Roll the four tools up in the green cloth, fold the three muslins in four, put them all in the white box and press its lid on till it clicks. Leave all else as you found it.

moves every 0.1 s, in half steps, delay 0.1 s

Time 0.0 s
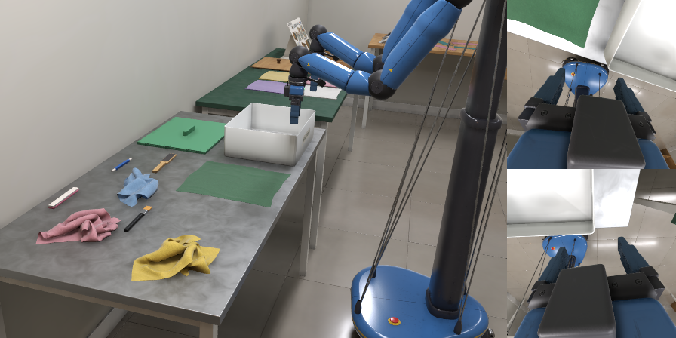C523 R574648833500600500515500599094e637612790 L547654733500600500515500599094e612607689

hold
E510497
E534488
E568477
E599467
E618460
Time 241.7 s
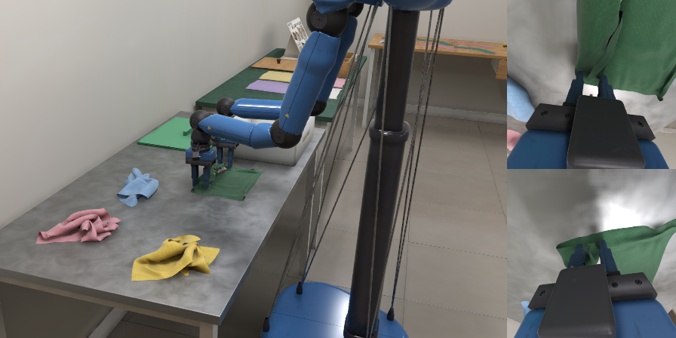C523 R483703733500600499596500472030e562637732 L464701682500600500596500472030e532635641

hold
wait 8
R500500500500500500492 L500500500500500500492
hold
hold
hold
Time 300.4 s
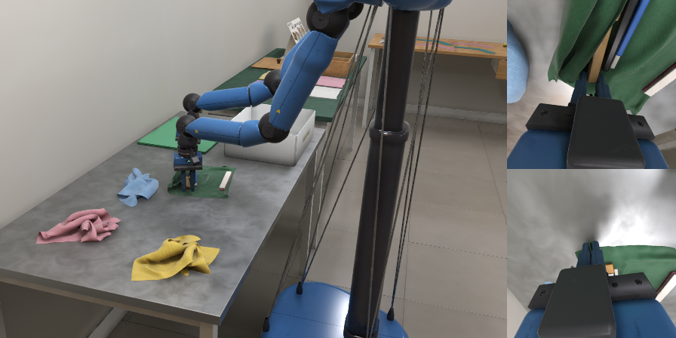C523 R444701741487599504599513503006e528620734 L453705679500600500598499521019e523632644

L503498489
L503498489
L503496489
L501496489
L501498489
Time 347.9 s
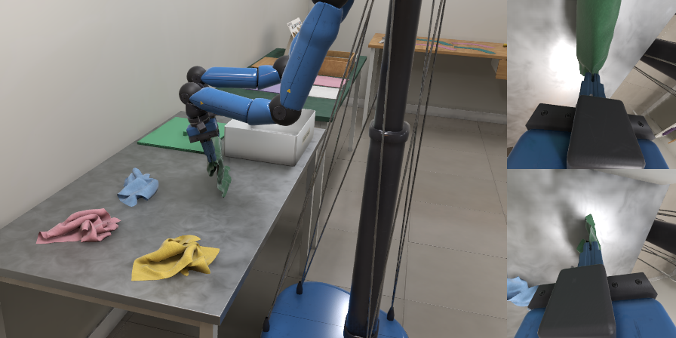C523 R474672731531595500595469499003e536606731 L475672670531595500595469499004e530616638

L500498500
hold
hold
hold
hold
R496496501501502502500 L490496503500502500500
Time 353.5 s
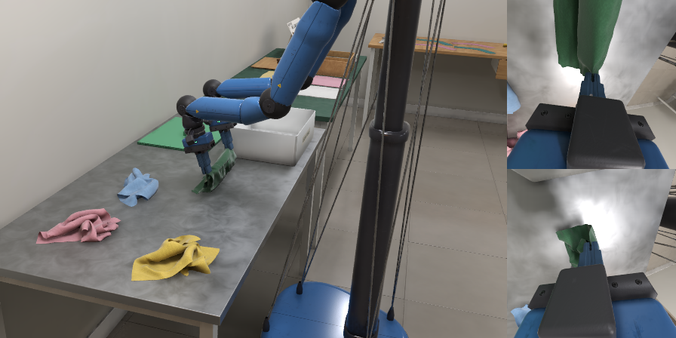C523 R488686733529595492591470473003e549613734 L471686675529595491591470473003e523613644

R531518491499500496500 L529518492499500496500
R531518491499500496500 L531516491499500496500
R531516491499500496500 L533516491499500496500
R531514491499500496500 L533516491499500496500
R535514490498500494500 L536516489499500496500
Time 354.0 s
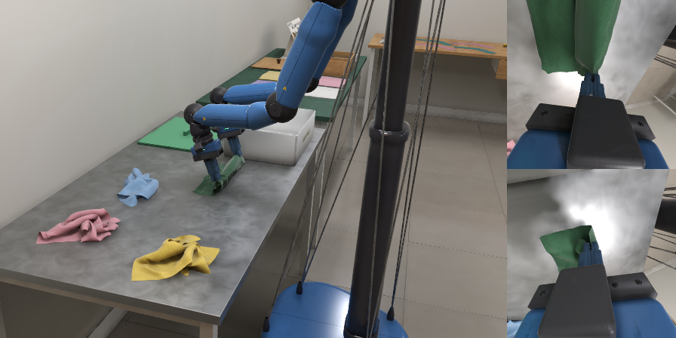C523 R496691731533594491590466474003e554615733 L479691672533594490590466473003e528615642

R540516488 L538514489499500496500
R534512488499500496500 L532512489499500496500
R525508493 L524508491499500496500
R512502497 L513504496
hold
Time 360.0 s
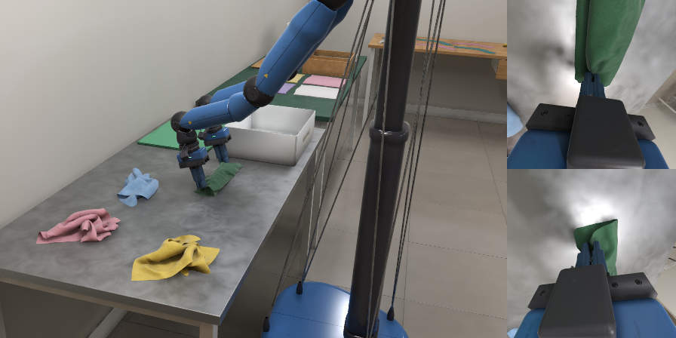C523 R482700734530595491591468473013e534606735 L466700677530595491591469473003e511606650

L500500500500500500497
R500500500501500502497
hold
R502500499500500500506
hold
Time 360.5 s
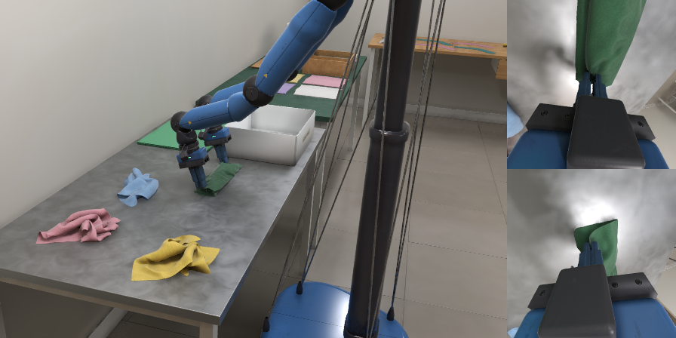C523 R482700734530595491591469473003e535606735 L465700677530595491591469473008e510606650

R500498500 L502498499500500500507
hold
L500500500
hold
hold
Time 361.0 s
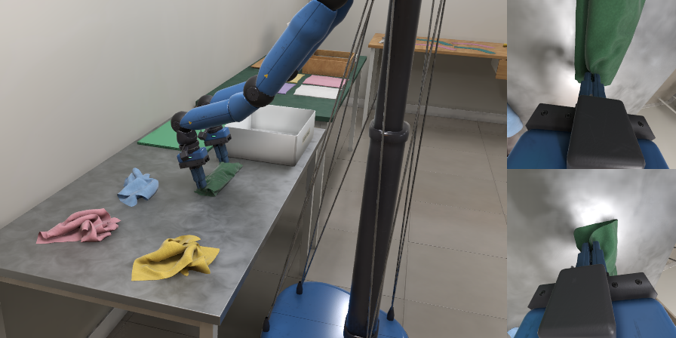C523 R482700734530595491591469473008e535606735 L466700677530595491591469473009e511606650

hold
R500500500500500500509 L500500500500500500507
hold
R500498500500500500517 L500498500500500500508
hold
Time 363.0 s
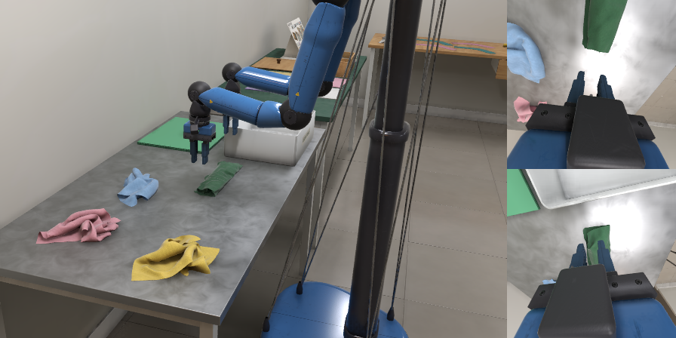C523 R487673744500600500596500472025e566619734 L464673667500600500596500472027e537618635

hold
hold
E507500
E530500
E563500
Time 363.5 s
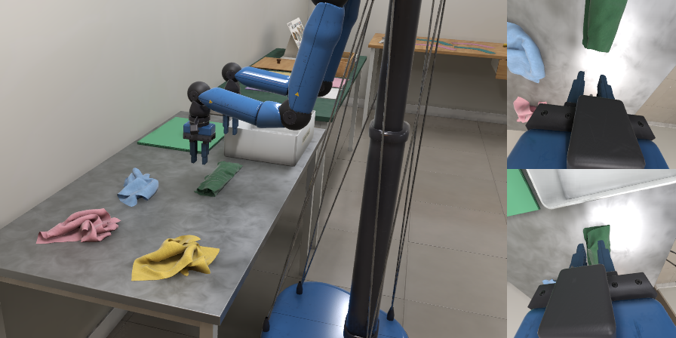C523 R487673744500600500596500472025e566619734 L464673667500600500596500472027e537618635

E595500
E618500
E625500
E617500
E593500
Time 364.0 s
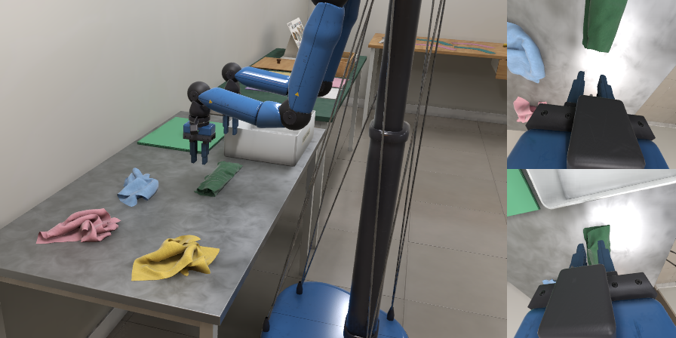C523 R487673744500600500596500472025e566619734 L464673667500600500596500472027e537618635

E558500
hold
hold
hold
hold
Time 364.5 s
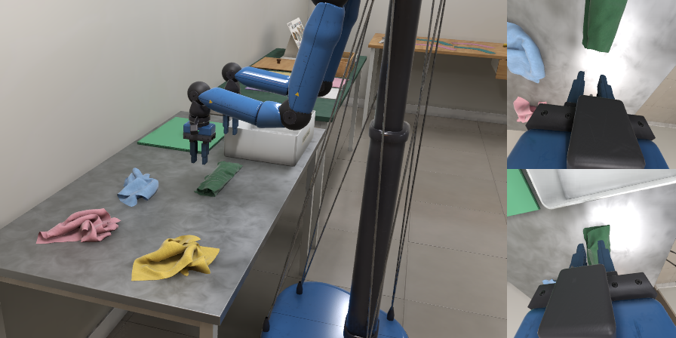C523 R487673744500600500596500472025e566619734 L464673667500600500596500472027e537618635

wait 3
B500504500
B500511500
B499520500
B498529500
B498536500
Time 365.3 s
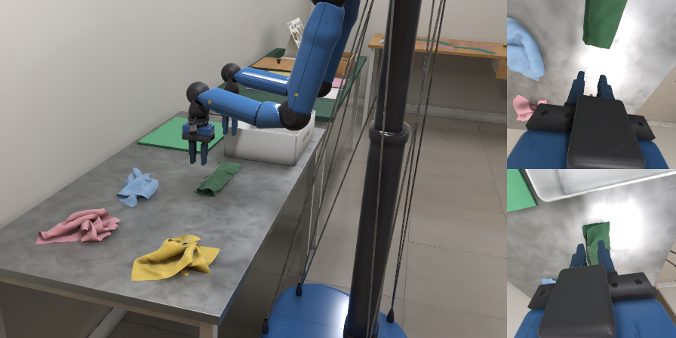C523 R486673740500600499596500472025e565619729 L463673663500600500596500472027e536618631

B499542500
B498547500
B498552500
B498554500
B498555499
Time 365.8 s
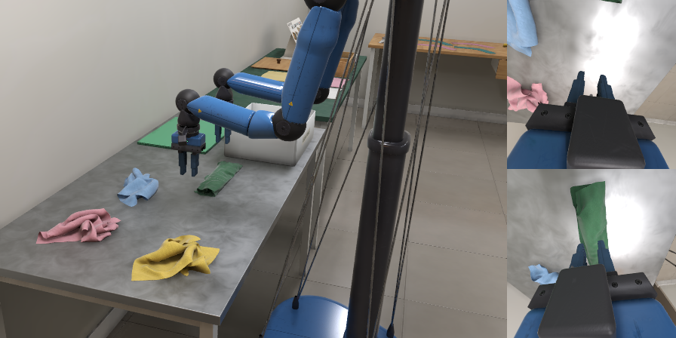C523 R480673716500600500596500472025e559619706 L457673639500600500596500472027e531618607

B497555499
B498554500
B498551500
B498546500
B498540500
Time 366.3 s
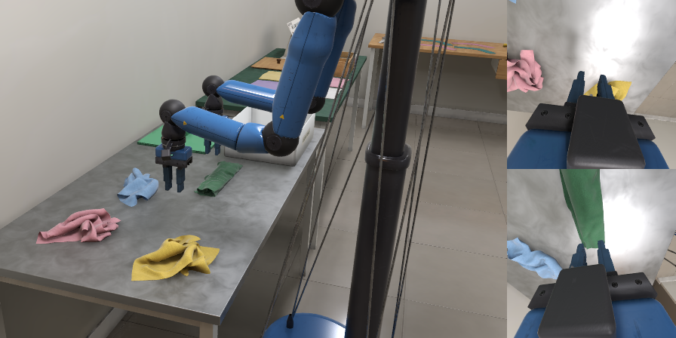C523 R473673686500600500596500471025e552619677 L450673609500600500596500472027e523618578

B499534500
B499527499
B499519500
B499511500
hold
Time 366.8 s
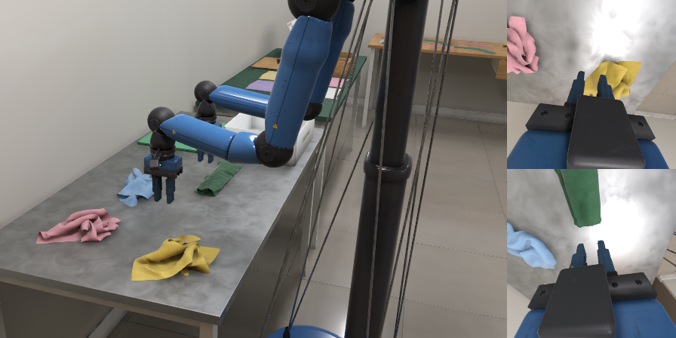C523 R469673669500600500596500471025e548619660 L446673592500600500596500472027e519618561

hold
hold
hold
hold
hold
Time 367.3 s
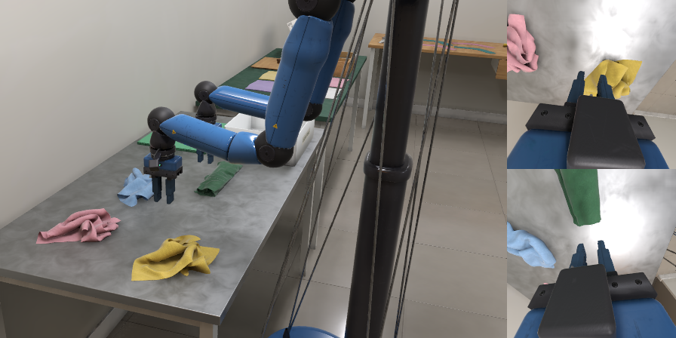C523 R469673669500600500596500471025e548619659 L446673592500600500596500472027e519618560

hold
hold
hold
E499500
E484500
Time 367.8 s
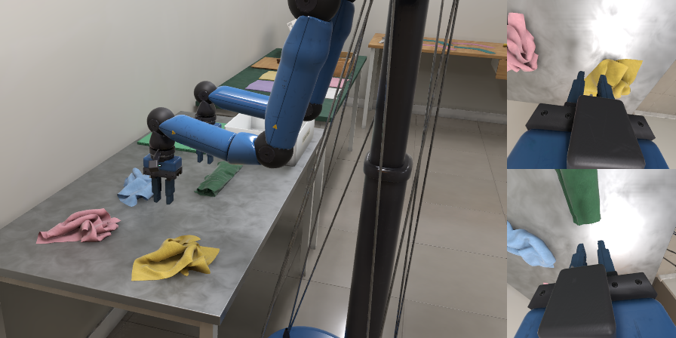C523 R469673669500600500596500471025e548619659 L446673592500600500596500472027e519618560

E456500
E423500
E397500
E386500
E393500
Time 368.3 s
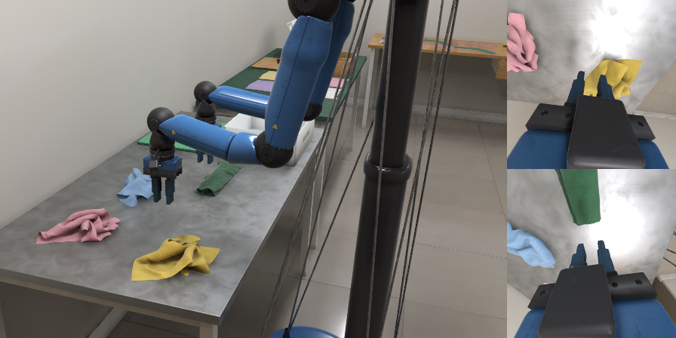C523 R469673669500600500596500471025e548619659 L446673592500600500596500472027e519618560

E417500
hold
hold
hold
hold
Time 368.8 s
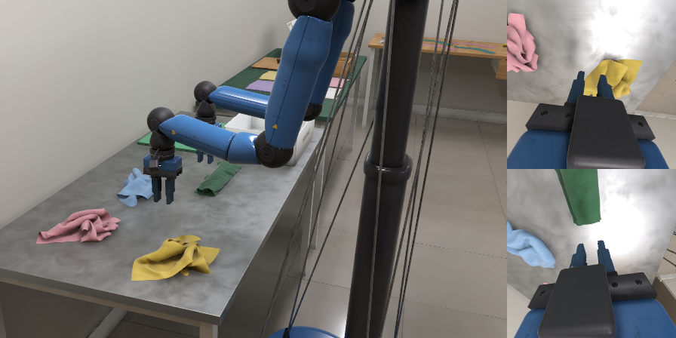C523 R469673669500600500596500471025e548619659 L446673592500600500596500472027e519618560

hold
hold
hold
R501500496500494500500 L501498496
R503500492500488500503 L503498492
R504498489500484502500 L502498490
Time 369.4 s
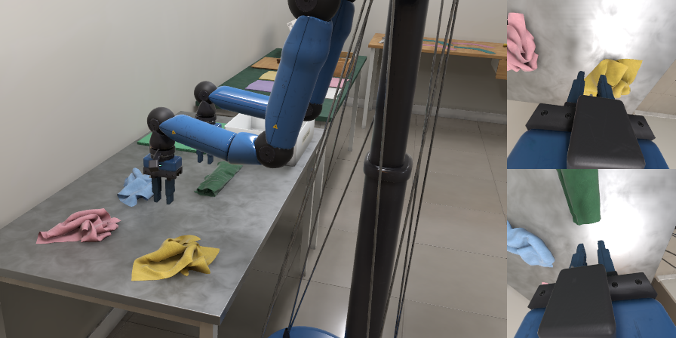C523 R469673668500600500597500474025e548619659 L446673591500600500596500472027e519619560

R506498487500480502500 L504498489500500502500
R506500485502476500500 L504498487
R506500483502474500500 L504496485
R505500481500472502500 L504496485
R507500479500470502500 L506498483500500502500
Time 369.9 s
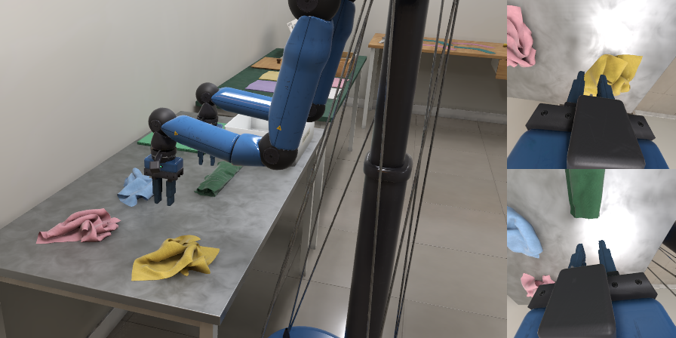C523 R471673664499600501600501496028e550619658 L447672588499600500596501472027e522619559

R509500478500468502500 L507498481
R509498478500466502500 L507496481500500502503
R507498479502466500500 L508496483
R509500476502464500503 L508496483
R509502476500464500500 L505496481
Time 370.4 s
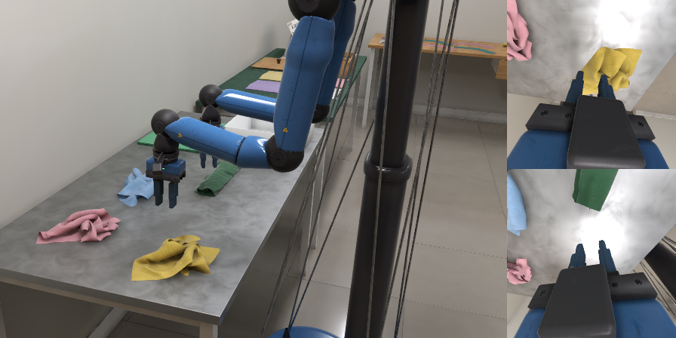C523 R473673658498600501596502528028e554619657 L449671583498600501596502472030e525620557

R509500476500466500500 L505496481500500502500
R507498479500466502500 L506498483
R509500478500466502500 L508498483
R509500478502466500500 L508496483
R509500478502466500500 L508498485
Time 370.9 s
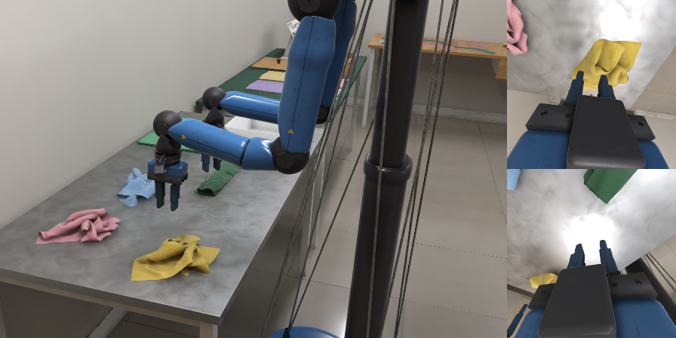C523 R475673652496600501581503558031e557620656 L451671578497600501596503472030e529620555

R509500478500468500500 L508498485500500502500
R509500480500468498500 L506498485
R509502478502466498500 L508498483
R509502478502464500500 L508498483
R509502478500464500500 L510498484
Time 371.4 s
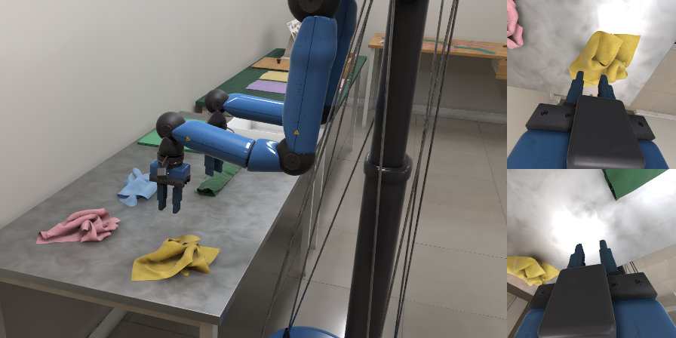C523 R477674646497600501558501581031e558620655 L453670573496600501596504472030e532620554

R509502478500464500500 L510498484
R511504478502464500500 L508498483
R511504478502464500500 L508498485
R509502478500464500500 L508498485500500502500
R509502478500464500500 L508498485
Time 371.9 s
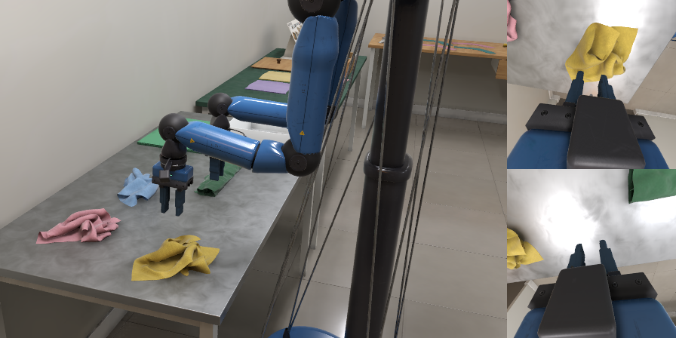C523 R480674640496600501526500597031e560620655 L455670569496600501596504472030e535620553

R509504478502466500500 L508498487
R509504480502466500500 L508498489
R507504481500466498500 L508498489
R507502481500468498500 L506500489
R508502483500468500500 L507500491
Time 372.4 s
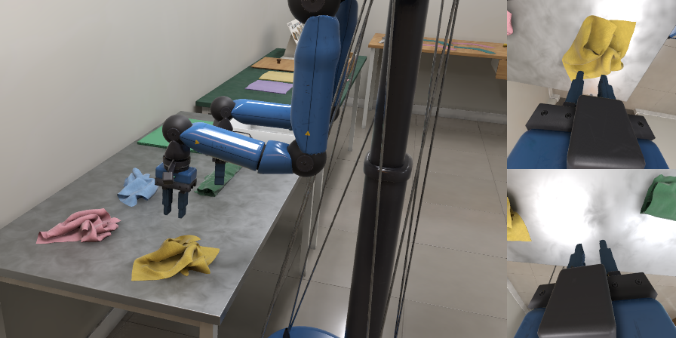C523 R483675634497600501493499600031e561620655 L457669565495600501596505472030e538620552

R508504483500468500500 L507500493
R508504483502466500500 L507500493
R508504483502466500500 L505500493500500502500
R508506483500466500500 L505500493
R508506483500464500500 L507500493
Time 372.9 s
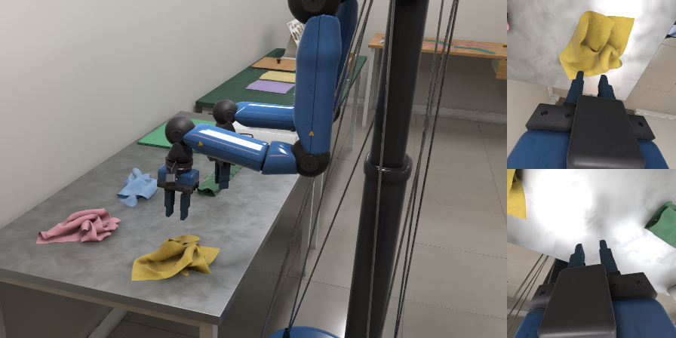C523 R485677629497600501461498592031e562620655 L459669563494600502596506472030e541620552

R507504481502464500500 L507500493
R507504481502464500500 L507502493
R508506483500464500500 L505502493
R508506483500464500500 L505502493
R508506483502466500500 L505502495
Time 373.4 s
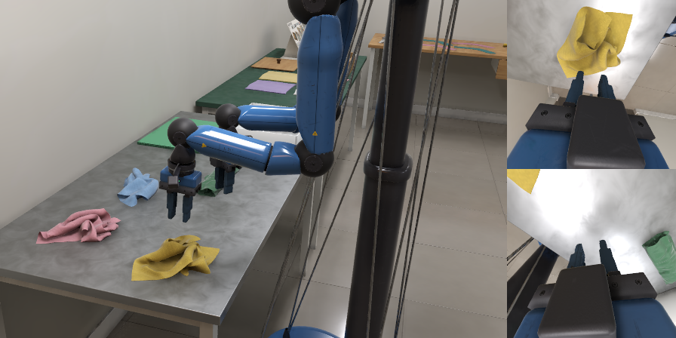C523 R487678624496600501432497573031e562620655 L461670561494600502596506472030e543620552

R506506485502468500500 L505500495500500502500
R506504487500470500500 L505500495
R506504487500472498500 L505502495
R504504487500476498500 L503500495
R504504489500478500500 L504500497
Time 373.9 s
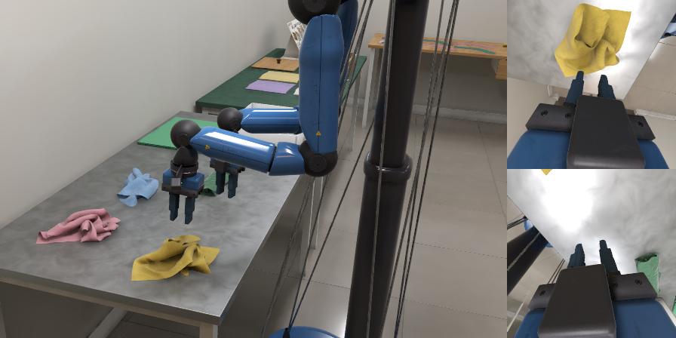C523 R488680620497600501413497550031e562620655 L462670560494600502596507472030e545620552

R503502492502482500500 L504502497
R503502493502486500500
R501502496500490500500 L502500498
R502502498500494500500
hold
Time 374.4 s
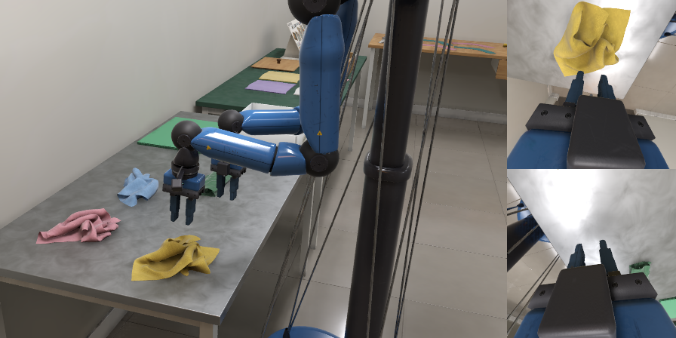C523 R489681618497600501407497538031e562620654 L463671559493600502596507472030e546620552

hold
hold
R495504479498496500500 L484512490500494500500
R489512455498494498500 L467526481500488498500
R483518438499492496500 L453538473501482496500
R479522428499492496500 L447546467501478496500
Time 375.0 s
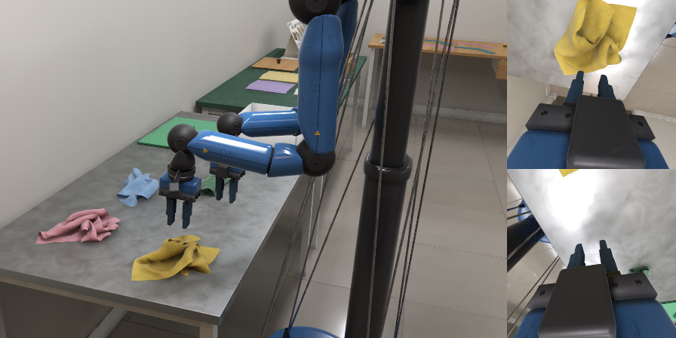C523 R489681615497600500406497535031e559620653 L460673558494600502597506475030e542620553

R479524426498492498500 L447548467499478496500
R480526430498494498500 L449548471497478496500
R483526438 L458544478499480496500
R486526445500498500500 L467540483500482498500
R487526451 L472538488498482498500
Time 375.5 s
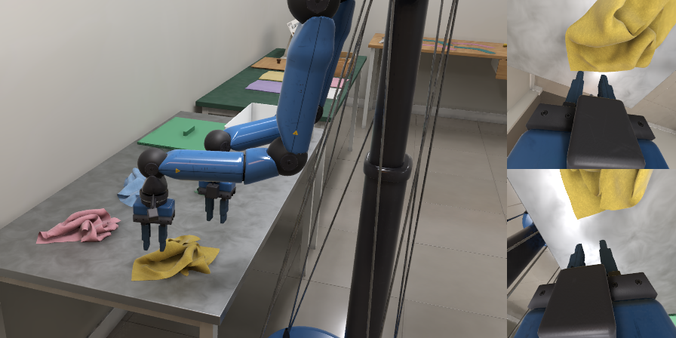C523 R483689594500600500404500529031e546617642 L445687549499600501600501497030e526620552

R487528455 L474538490498484498500
R491528465498500500500 L476536491500488500500
R492528473 L483534494500490500500
R494526485 L493530497
R499524492 L498524498
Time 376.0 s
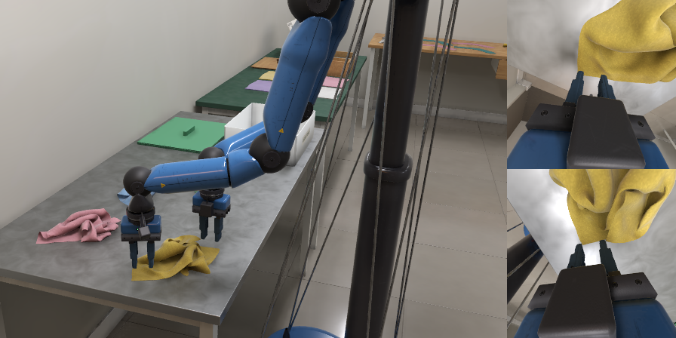C523 R480697583500600500404500528031e537612632 L439698546500600500599500511030e516618552

R501520496 L500520500
R500514500 L500514500
R500506500 L500506500
hold
R500500500
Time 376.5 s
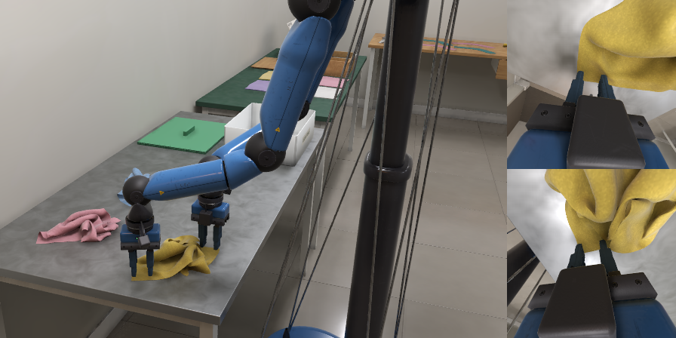C523 R479702582500600500404500528031e535611630 L438703546500600500599500511030e514618551

R500500500
R500500500 L500500502
R500506500 L500504502
R500510502 L500508500
R498510502 L500510498
R498510502 L500510498500498500500
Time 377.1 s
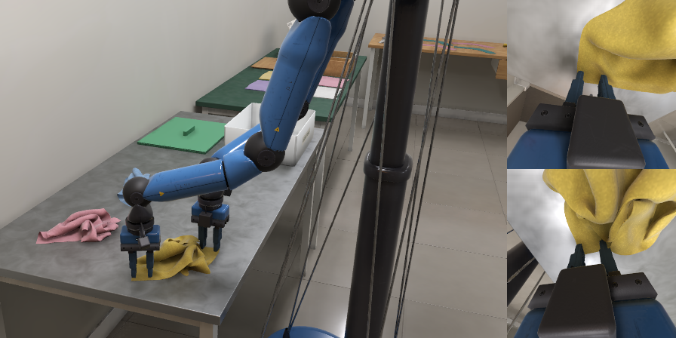C523 R479704582500600500404500528031e534610629 L438704546500600500599500511030e513617551

R500506500
hold
hold
L502500502
hold
hold
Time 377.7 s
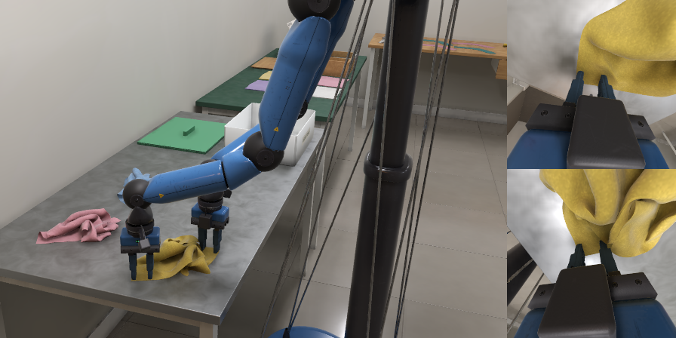C523 R479705582500600499404500528031e533610629 L438705546500600500599500512030e513617551

L500500502
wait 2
R500500500
hold
L502500500
R500502500 L502502500
R500504500 L500502500
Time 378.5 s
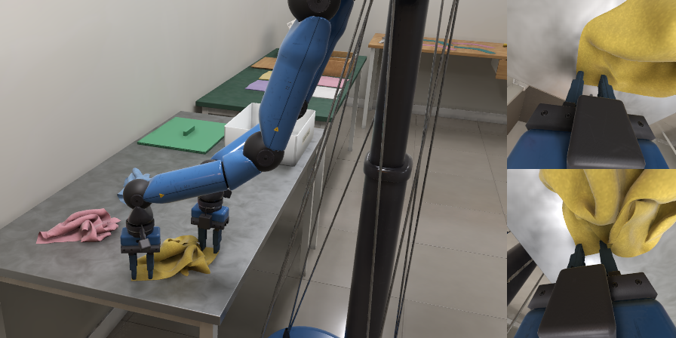C523 R479705582500600500404500528031e533610629 L439705546500600500599500512030e513617551

L500504500
R500504500
hold
R500504500502500498490 L500504500500500500490
R500504502502500500490 L500504500500500500490
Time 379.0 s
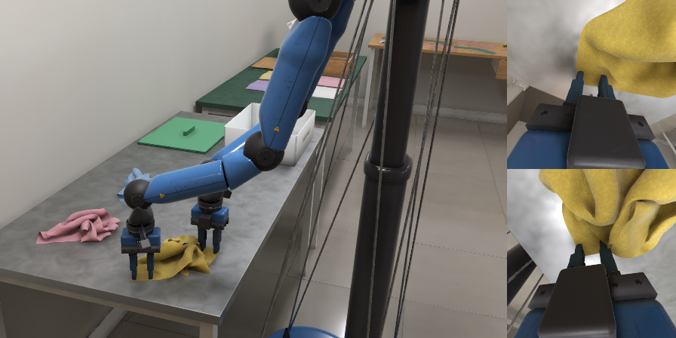C523 R479705582500600499404500528031e533609628 L439705546500600500599500512030e513617551

R500504502500500500490 L500504500500500500490
R502504502500500500490
R502506502500500500490 L502504500500500500490
R502504502500500500490 L502504500500500500490
R500504502500500500495 L500504500500500500490
